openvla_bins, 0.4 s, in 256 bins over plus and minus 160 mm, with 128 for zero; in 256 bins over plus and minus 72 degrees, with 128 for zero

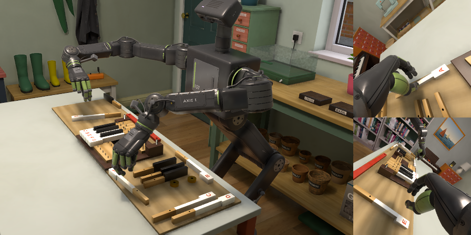R -387 -84 1568, 13 98 14, 45 7 -89, 19, tips 15 30 124, 24 64 126, 7 63 125, -10 40 66, -22 39 60. L -157 160 1136, -4 92 40, 79 -22 58, 15, tips 15 -31 125, 24 -62 126, 7 -62 125, -10 -40 66, -21 -40 59. Base. Camera 675, 4 -92 -40

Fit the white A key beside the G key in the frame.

128 128 128 128 128 128 51 128 128 128 128 128 128 128 128 128 128 128 128 128 128 128 128 137 130 129 127 128 41 128 128 128 128 128 128 128 128 128 128 128 128 128 128 128 128 128 128
